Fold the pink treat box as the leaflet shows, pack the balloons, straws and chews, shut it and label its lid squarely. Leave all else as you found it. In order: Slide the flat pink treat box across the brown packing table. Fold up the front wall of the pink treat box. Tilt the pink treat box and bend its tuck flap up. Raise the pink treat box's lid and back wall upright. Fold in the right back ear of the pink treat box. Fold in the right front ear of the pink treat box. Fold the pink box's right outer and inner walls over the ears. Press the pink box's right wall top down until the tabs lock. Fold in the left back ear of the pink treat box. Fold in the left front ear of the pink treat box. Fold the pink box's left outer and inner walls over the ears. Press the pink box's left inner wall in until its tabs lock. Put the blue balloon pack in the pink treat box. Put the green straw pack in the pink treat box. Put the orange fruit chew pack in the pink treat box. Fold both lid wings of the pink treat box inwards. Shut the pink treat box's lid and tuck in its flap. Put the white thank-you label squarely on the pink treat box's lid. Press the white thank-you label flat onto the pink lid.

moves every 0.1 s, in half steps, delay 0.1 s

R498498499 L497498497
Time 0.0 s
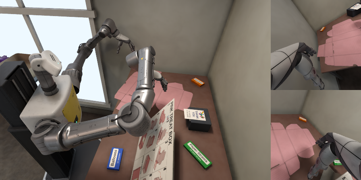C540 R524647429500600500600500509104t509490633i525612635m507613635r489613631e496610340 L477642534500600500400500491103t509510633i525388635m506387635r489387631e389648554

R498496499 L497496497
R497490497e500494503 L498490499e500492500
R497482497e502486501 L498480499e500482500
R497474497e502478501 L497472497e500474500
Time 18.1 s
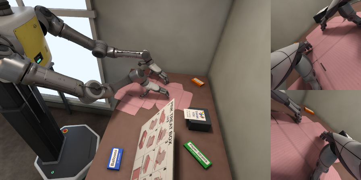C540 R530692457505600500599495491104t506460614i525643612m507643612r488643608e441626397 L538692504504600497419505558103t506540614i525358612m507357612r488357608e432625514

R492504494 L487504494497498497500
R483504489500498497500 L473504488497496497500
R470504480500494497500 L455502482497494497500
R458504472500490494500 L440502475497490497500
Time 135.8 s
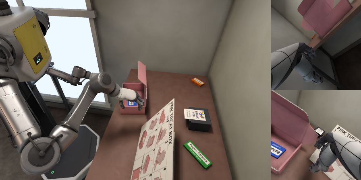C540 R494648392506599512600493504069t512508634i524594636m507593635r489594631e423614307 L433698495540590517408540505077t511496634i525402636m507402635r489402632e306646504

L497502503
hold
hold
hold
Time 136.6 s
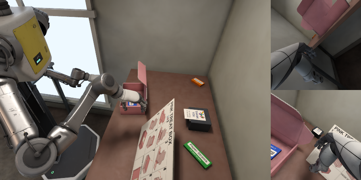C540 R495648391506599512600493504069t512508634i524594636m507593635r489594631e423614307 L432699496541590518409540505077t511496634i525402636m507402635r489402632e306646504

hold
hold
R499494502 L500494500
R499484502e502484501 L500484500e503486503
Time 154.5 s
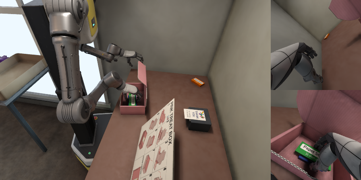C540 R491683445501599512600498503060t512513634i525589636m507589635r489589632e436615356 L499669534541590517409540506077t511496634i525402636m507402635r489402632e373617545

R496420499 L447476482503472500500t500498500i500501500m500501500e454482430
R482404490500500494500 L434468476506464500500t500490500i500505500m500504500e449474433
R464414480499500489500 L435468474506464500500t500498500i500502500m500501500e459474455
R445430469500500482500 L437468475504464501500t500502500i500499500e466476472
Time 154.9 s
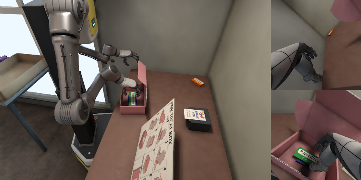C540 R488666442505599512600495503060t512513634i525589636m507589635r489589632e434612352 L487664530536589528409540487067t512489634i525406635m506405635r489403632e364612533

R430446459500500479500 L437470478504466501500i500498500m500499500e473482482
R421464451500502479500 L439470480504466501500e479486488
R416480447498502480500 L438470477504464501500e486490488
R413494445499500483500e434432452 L438470477504464501500e492492488
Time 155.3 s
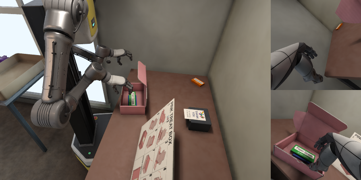C540 R474657432520597511598480502060t512513634i525589636m507589635r489589632e419602342 L474657525527588538415541466073t511494634i525404635m506404635r489403632e359609530

R419502447497498485500e449434455 L443472481504466501500e495496488
R446504465 L463482487503478500500e498498490
R479502488500500497500 L487494497502492501500
hold
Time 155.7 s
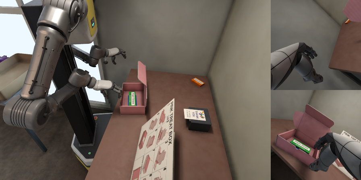C540 R463658425527596511596473503060t512513634i525589636m507589635r489589632e412593336 L465653522521587544422542454073t511494634i525404635m506404635r489403632e358608528

R502500504500500500500
hold
hold
L500500500
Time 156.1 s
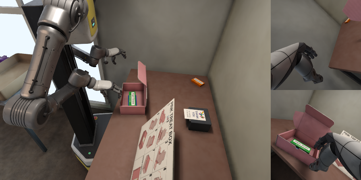C540 R463658425527596511596473503060t512513634i525589636m507589635r489589632e412593336 L466653523520587544421541454073t511494634i525404635m506404635r489403632e358608528

R502500501
R503500503 L503502503
R506500502 L503504503
hold
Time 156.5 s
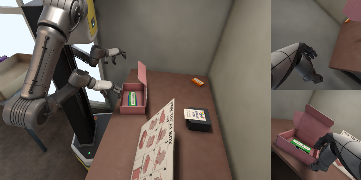C540 R463658425527596511596473503060t512513634i525589636m507589635r489589632e412593336 L466654522520587544421541454073t511494634i525404635m506404635r489403632e359608528

hold
hold
B500500497
B500499486
B500498471
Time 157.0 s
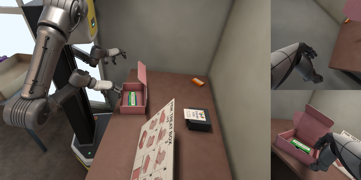C540 R463658424527596511596473503060t512513634i525589636m507589635r489589632e410593336 L466654522521588544421541455073t511494634i525404635m506404635r489403632e360608529

B500497456
B500497444
B499496433
B499496427
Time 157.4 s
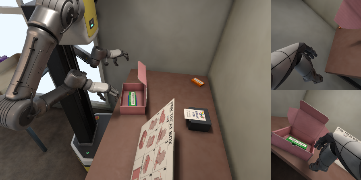C540 R457658417528596507596473490060t512513634i525589636m507589635r489589632e390593336 L473654513526587541416541466073t511494634i525404635m506404635r489403632e369608534

B499495424
B500496424
B499496428
B499496436
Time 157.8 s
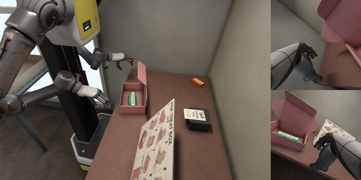C540 R444658406529596501591473469060t512513634i525589636m507589635r489589632e362593342 L481654497534587534410541485073t511494634i525404635m506404635r489403632e384608540

B500496446
B500498459
B500499474
R503500503
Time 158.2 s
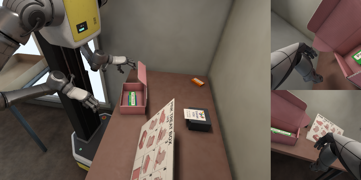C540 R435658401529596497586473457060t512513634i525589636m507589635r489589632e346593348 L484654485539587529409541498073t511494634i525404635m506404635r489403632e393608542

hold
hold
hold
L506496505500498500500
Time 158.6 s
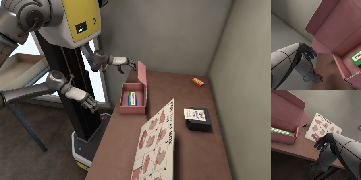C540 R434658401529596497585473456060t512513634i525589636m507589635r489589632e346593348 L484654485539588528409541498073t511494634i525404635m506404635r489403632e393608542

L528472529496492499500e527510523
L553446552493484499500e535512530
L567434567490480499500e527512518
L574434568492480501500e518514497
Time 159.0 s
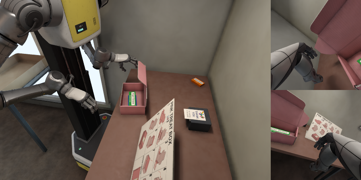C540 R434658401529596497586473456060t512513634i525589636m507589635r489589632e346593348 L491647491537588528409541490073t511494634i525404635m506404635r489403632e398610546

L582444561490480502500e545530496
L591456553488480505500e581544500
L604478544487482510500e601554492
L615498532486486514500e609556474
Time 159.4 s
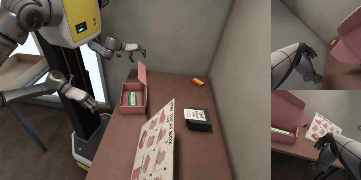C540 R434658401529596497585473456060t512513634i525589636m507589635r489589632e346593348 L507637503531592525411537474073t511494634i525404635m506404635r489403632e412618545

L616516517484490516500e612552464
L615528506484492518500e613544462
L611538499484494518500e613534465
L610542496483494520500e611526468
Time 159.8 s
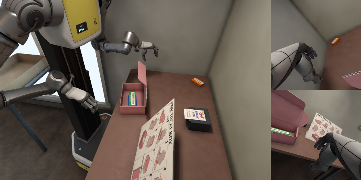C540 R434658401529596497586473456060t512513634i525589636m507589635r489589632e346593348 L531641507517597516409522465073t511494634i525404635m506404635r489403632e435627538

L610544496483494517500e607518470
L612544495484494516500e604510470
L610544494487494512500e599504473
L609542492487494510500
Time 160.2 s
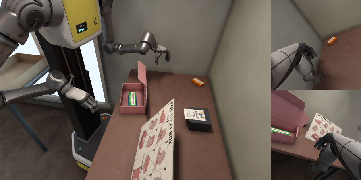C540 R435658401529596497586473456060t512513634i525589636m507589635r489589632e346593348 L553651505504600505409506460073t511494634i525404635m506404635r489403632e457629533

L609540492488494505500
L607540491490494502500
L608538490493492499500
L607538488493492496500
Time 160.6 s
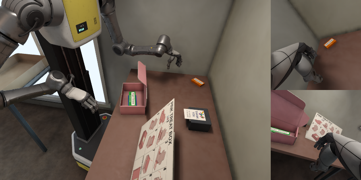C540 R435658401529596497586473456060t512513634i525589636m507589635r489589632e346593348 L575659503499600497410498456073t511494634i525404635m506404635r489403632e476628526

L605538487494492495500e581480472
L605536487496492492500e581474472
L608536487496492492500
L605536487495492490500
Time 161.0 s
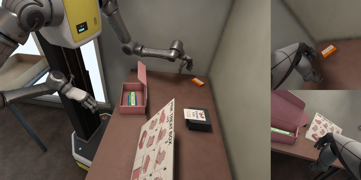C540 R435658401528596497586473456060t512513634i525589636m507589635r489589632e346593348 L597667500502600494413499451073t511494634i525404635m506404635r489403632e493622520

L597534488495492490500
L586528489496492492500
L559518492497494495500
L534508497
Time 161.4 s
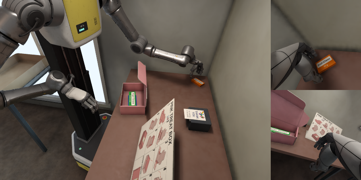C540 R435658401528596497586473456060t512513634i525589636m507589635r489589632e346593348 L617674498507599491416501446073t511494634i525404635m506404635r489403632e508614512

L512504502500498497500
hold
hold
hold
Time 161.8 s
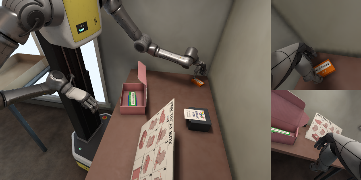C540 R435658401528596497586473456060t512513634i525589636m507589635r489589632e346593348 L620675498508599491416501445073t511494634i525404635m506404635r489403632e509613511

hold
hold
L497496500
hold
hold
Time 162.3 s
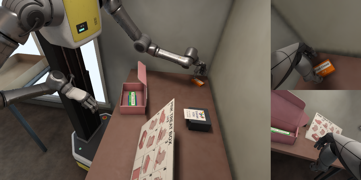C540 R435658401528596497586473456060t512513634i525589636m507589635r489589632e346593348 L620675498508599491416502445073t511494634i525404635m506404635r489403632e509613511

L497498500
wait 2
L500534497
L500566494
L500570494
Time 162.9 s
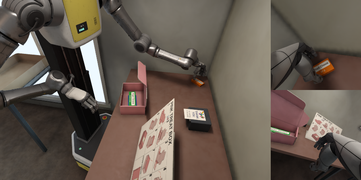C540 R435658401529596497586473456060t512513634i525589636m507589635r489589632e346593348 L620681497508599491416501445073t511494634i525404635m506404635r489403632e510612508

L500550497
L500526500
hold
hold
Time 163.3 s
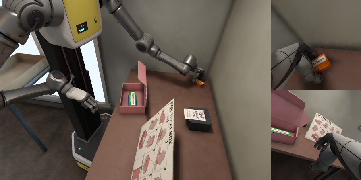C540 R435658401529596497586473456060t512513634i525589636m507589635r489589632e346593348 L620688497508599491416502445073t511494634i525404635m506405635r489403632e513611505

Lt500499500i500502500m500502501r500501500
Lt501496500i500505500m500506501r500505500
Lt501493500i500508500m500509500r500508500
Lt502490500i500510500m500512500r500510500
Lt502490500i500510500m500511500r500510500
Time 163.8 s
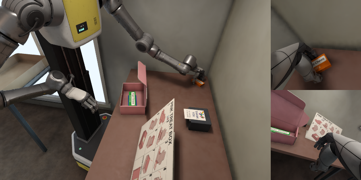C540 R435658401528596497586473456060t512513634i525589636m507589635r489589632e346593348 L620688497508599491416502445062t512489634i525411635m507411635r489410632e513611506

Lt501491500i500505500m500505500r500505500
Lt500497500i500504500m500504500r500505500
Lm500501500r500505500
Lt500492499i500506499m500503500
Lt501486498i499507499m500503499r500502499
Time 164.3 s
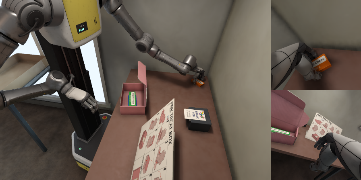C540 R435658401528596497586473456060t512513634i525589636m507589635r489589632e346593348 L620688497508599491416502445048t513482634i525419635m507418635r489419631e513611506

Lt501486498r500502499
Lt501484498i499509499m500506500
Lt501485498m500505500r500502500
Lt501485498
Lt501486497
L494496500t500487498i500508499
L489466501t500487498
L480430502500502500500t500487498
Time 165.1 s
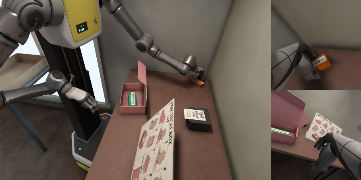C540 R435658401528596497586473456060t512513634i525589636m507589635r489589632e346593348 L620687496508599491416502445047t513482634i525419636m507419635r489419632e511612507

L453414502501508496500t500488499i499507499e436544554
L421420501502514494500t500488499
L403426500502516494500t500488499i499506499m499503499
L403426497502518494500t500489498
